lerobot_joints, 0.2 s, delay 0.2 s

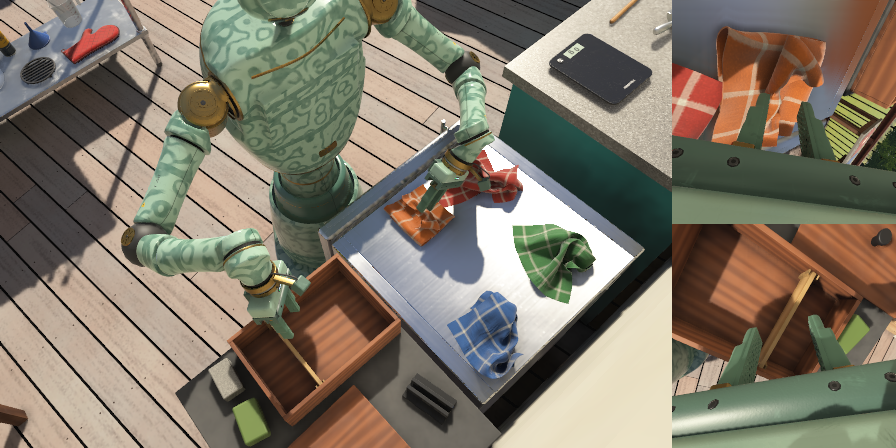R joints 69 61 -39 106 114 -124 31, 526 -371 202, 35 1 -94, 67 -70 24, 50. L joints 43 34 -42 106 105 -91 75, 453 75 41, -1 -67 -74, 1 -74 67, 30. Torso joints 307. Base. Camera 901 -427 1177, -43 23 -87, 63 77 -10
{"right_j1.pos": 68.5, "right_j2.pos": 60.9, "right_j3.pos": -39.2, "right_j4.pos": 105.9, "right_j5.pos": 113.6, "right_j6.pos": -123.8, "right_j7.pos": 30.7, "right_grip.pos": 46, "left_j1.pos": 43.0, "left_j2.pos": 34.1, "left_j3.pos": -41.8, "left_j4.pos": 106.1, "left_j5.pos": 105.4, "left_j6.pos": -91.3, "left_j7.pos": 74.6, "left_grip.pos": 28, "t1.pos": 306.9, "forward.pos": 0.0, "left.pos": 0.0, "turn_left.pos": 0.0}

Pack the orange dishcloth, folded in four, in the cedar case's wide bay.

{"right_j1.pos": 68.5, "right_j2.pos": 60.9, "right_j3.pos": -39.2, "right_j4.pos": 105.9, "right_j5.pos": 113.6, "right_j6.pos": -123.8, "right_j7.pos": 30.8, "right_grip.pos": 46, "left_j1.pos": 43.8, "left_j2.pos": 36.9, "left_j3.pos": -41.0, "left_j4.pos": 107.4, "left_j5.pos": 108.2, "left_j6.pos": -92.1, "left_j7.pos": 74.6, "left_grip.pos": 33, "t1.pos": 306.9, "forward.pos": 0.0, "left.pos": 0.0, "turn_left.pos": 0.0}
